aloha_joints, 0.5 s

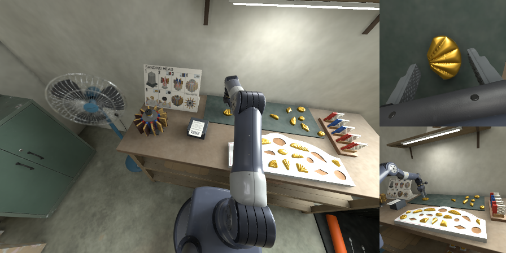R joints -5 71 33 -12 73 -103, 729 13 62, 8 -19 -98, -93 -36 0, 72. Torso joints 538. Base. Camera 16 168 707, 60 12 -79, 19 -98 0
[-0.084, 1.233, 0.584, -0.210, 1.266, -1.794, 0.65, 0.538, 0.000, 0.000, 0.000]

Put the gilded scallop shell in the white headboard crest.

[-0.087, 1.273, 0.572, -0.215, 1.254, -1.719, 0.60, 0.538, 0.000, 0.000, 0.000]
